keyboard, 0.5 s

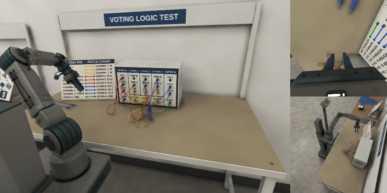R -435 395 1113, 49 87 1, -3 0 100, 27. Base. Camera 544, -2 39 92, 100 4 0

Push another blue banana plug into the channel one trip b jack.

> a85 f40 w53 e20
